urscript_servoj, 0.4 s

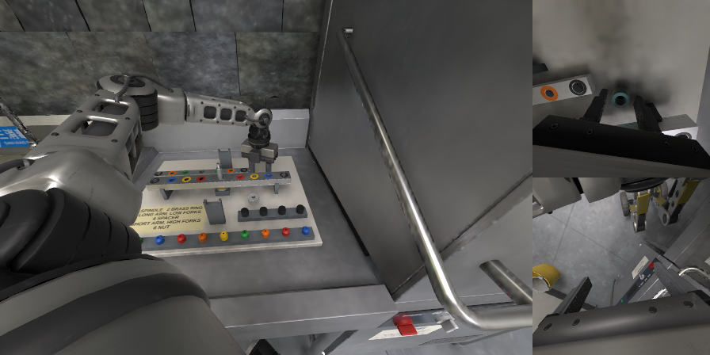R joints 155 75 -101 131 -41 116 -114, 210 -280 297, 0 0 -100, 0 100 0, 110. L joints 106 60 -121 84 -80 74 40, 476 395 37, 0 0 -100, 33 -94 0, 47. Torso joints 302. Base. Head 40 38. Camera 106 56 417, 60 51 -62, 64 -77 0
servoj([2.6985, 1.3177, -1.7710, 2.2884, -0.7197, 2.0178, -1.9955]) # right
rq_move(0) # right
servoj([1.8473, 1.0540, -2.1042, 1.4654, -1.3971, 1.2996, 0.6894]) # left
rq_move(147) # left
set_torso([0.302])
set_base([0.000, 0.000, 0.0000])
set_head([0.6995, 0.6645])

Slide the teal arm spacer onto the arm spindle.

servoj([1.8387, 1.0538, -2.1054, 1.4653, -1.4006, 1.2887, 0.6906]) # left
set_base([0.000, 0.000, -0.0002])
set_head([0.6972, 0.6636])
